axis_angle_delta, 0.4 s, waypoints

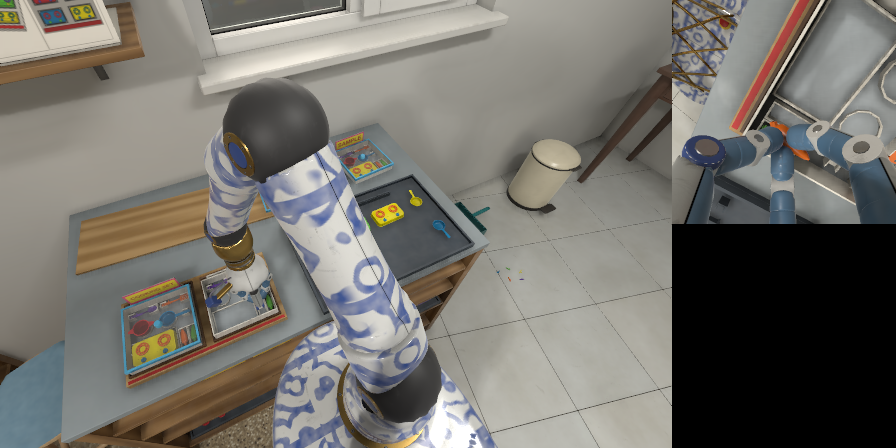R 376 141 74, -12 0 -99, 99 0 -12, 5, tips 0 -10 145, 11 5 145, -9 4 145. Base. Camera 7 118 781, 55 -27 -79, -44 -90 0

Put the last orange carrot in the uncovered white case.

position: -0.1 0.0 -2.5; rotation: -0.04 0.09 0.99 0.4; gripper: 0.1; thumb: 0.0 -0.1 0.0; index: -0.3 0.0 -0.1; middle: 0.2 0.0 -0.1
